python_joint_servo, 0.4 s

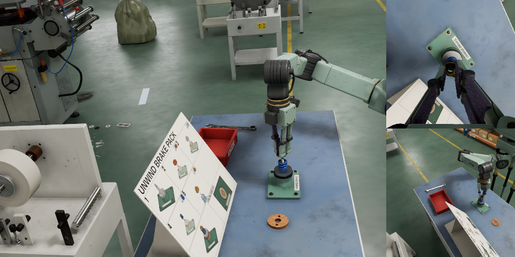R joints 27 105 -69 108 -69 105 -150, 601 217 135, 0 0 -100, -83 55 0, 16. Torso joints 576. Base. Camera 452 1423 830, 29 -85 -44, -96 -26 -13
arm.servo_j([0.468, 1.825, -1.200, 1.886, -1.202, 1.826, -2.614])
arm.gripper.move(0.016)
torso.move(0.576)
base.move(0.000, 0.000, 0.000)

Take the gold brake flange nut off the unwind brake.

arm.servo_j([0.538, 1.903, -1.272, 1.840, -1.171, 1.746, -2.066])
arm.gripper.move(0.010)
